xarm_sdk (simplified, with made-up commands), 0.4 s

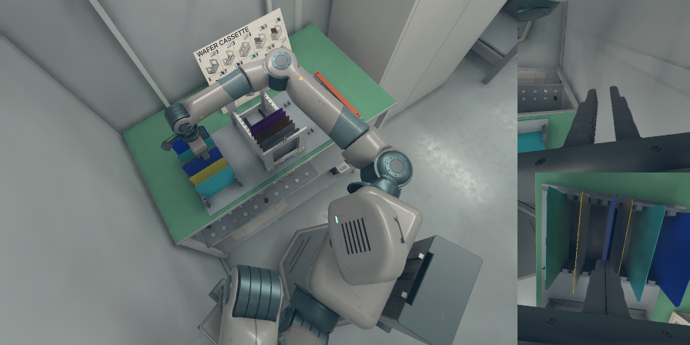R 652 -58 1033, 0 0 -100, 91 -42 0, 0. L 248 288 1303, 24 37 -90, 6 92 39, 20. Base. Camera 147 148 1948, 29 -25 -92, -83 -54 -12
right.set_servo_cartesian([652.0, -57.8, 1032.5, 180.0, 0.1, 65.2])
right.set_gripper_position(0)
left.set_servo_cartesian([248.2, 287.6, 1303.4, 156.4, 11.7, 171.4])
left.set_gripper_position(133)
base.move(0.0, 0.0, 0.0)

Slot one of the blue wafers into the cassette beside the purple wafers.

right.set_servo_cartesian([644.3, -76.3, 1137.7, 180.0, 0.1, 65.1])
left.set_servo_cartesian([247.8, 287.9, 1303.4, 156.5, 11.8, 171.4])
base.move(0.1, 0.1, 0.0)
